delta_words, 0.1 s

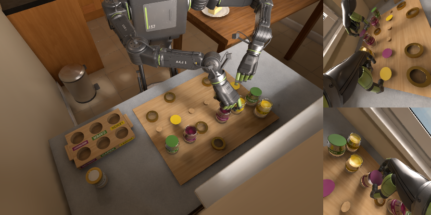R 247 685 459, 0 100 1, 72 1 -70, 28, tips 16 18 107, 16 77 108, 6 44 65, -10 41 58, -22 41 53. L 354 722 641, -1 100 0, 47 0 89, 38, tips 15 -10 113, 15 -83 114, 6 -44 74, -10 -40 66, -21 -39 59. Base. Camera 1650, -3 83 55, 100 4 0

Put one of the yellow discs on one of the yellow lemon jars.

R right 4 down 7 near 7 tipaway 0 close 15t500503499i501495499m500500500r500500500l500499501 L left 3 down 8 away 2 tipaway 0 open 1t501500501i500501500m500500500r500500500l500500500 B500500500
